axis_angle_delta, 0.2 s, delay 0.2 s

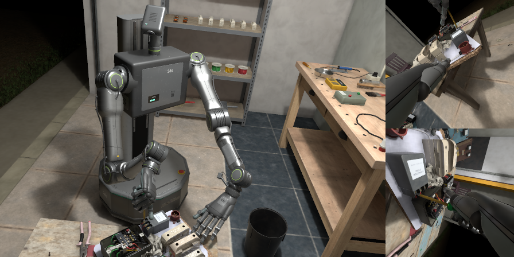R 599 -479 159, -11 -85 -51, 99 -7 -10, 0, tips 78 114 95, 27 51 82, 6 52 72, -15 52 64, -35 51 54. L 750 -155 -4, 2 -7 -100, -10 99 -7, 35, tips 66 -123 88, 32 -170 115, 6 -183 121, -21 -172 116, -48 -146 102. Camera 1314 -893 1015, -61 60 -51, 65 75 10

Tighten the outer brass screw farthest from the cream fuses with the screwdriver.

right position: -0.4 0.1 -0.1; rotation: -0.09 0.09 -0.99 4.1; thumb: -0.1 0.1 0.1; index: 0.0 0.0 -0.4; middle: 0.0 0.2 -0.4; ring: 0.0 0.2 -0.2; little: 0.0 0.1 0.0
left position: -0.4 0.4 -0.5; rotation: 0.95 0.30 0.10 2.5; gripper: 2.1; thumb: 0.0 0.0 0.0; index: 0.0 0.0 0.0; middle: -0.2 1.1 1.0; ring: 0.0 0.0 0.0; little: 0.0 0.1 0.1
